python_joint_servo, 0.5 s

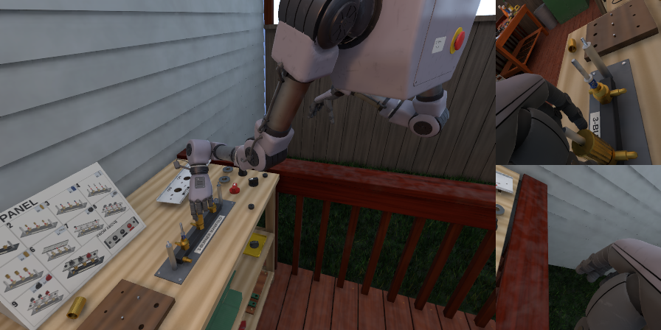R joints -13 21 129 14 -78 13, 400 -330 286, 0 0 -100, 100 0 0, 96, tips 15 -12 123, 26 105 124, 5 106 125, -16 106 122, -40 102 103. L joints 21 -3 55 -22 -106 148, 412 321 100, 1 0 -100, 83 -56 1, 21, tips 15 -21 124, 23 -71 126, 5 -43 74, -11 -40 66, -27 -38 59. Torso joints 692. Base. Camera -262 617 686, 69 -54 -49, -63 -77 -4
right.servo_j([-0.231, 0.366, 2.257, 0.239, -1.357, 0.232])
right.gripper.move(0.096)
right.move_thumb(0.015, -0.012, 0.123)
right.move_index(0.026, 0.105, 0.124)
right.move_middle(0.005, 0.106, 0.125)
right.move_ring(-0.016, 0.106, 0.122)
right.move_little(-0.040, 0.102, 0.103)
left.servo_j([0.360, -0.056, 0.955, -0.392, -1.855, 2.576])
left.gripper.move(0.021)
left.move_thumb(0.015, -0.021, 0.124)
left.move_index(0.023, -0.071, 0.126)
left.move_middle(0.005, -0.043, 0.074)
left.move_ring(-0.011, -0.040, 0.066)
left.move_little(-0.027, -0.038, 0.059)
torso.move(0.692)
base.move(0.000, 0.000, 0.000)

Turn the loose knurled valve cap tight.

right.servo_j([-0.230, 0.366, 2.257, 0.240, -1.358, 0.232])
left.servo_j([0.409, -0.037, 0.896, -0.296, -1.899, 2.698])
left.move_ring(-0.012, -0.041, 0.065)
